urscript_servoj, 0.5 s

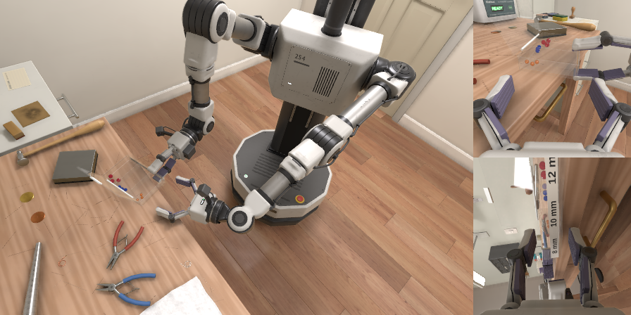R joints 124 5 121 5 77 87, 661 -301 15, 97 -14 -18, -18 3 -98, 44. L joints 85 -23 17 95 -63 67, 706 -235 13, 7 -100 -7, -100 -7 0, 96. Torso joints 452. Camera 1018 47 694, -60 -19 -78, -41 91 10
servoj([2.1649, 0.0833, 2.1124, 0.0882, 1.3436, 1.5175]) # right
rq_move(137) # right
servoj([1.4756, -0.3995, 0.2920, 1.6506, -1.0977, 1.1755]) # left
rq_move(0) # left
set_torso([0.452])

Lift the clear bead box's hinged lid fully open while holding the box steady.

servoj([2.2280, 0.0660, 2.3060, 0.1011, 1.4730, 1.5367]) # right
rq_move(26) # right
servoj([1.7719, -0.3675, 0.8375, 1.8330, -1.2353, 0.9036]) # left
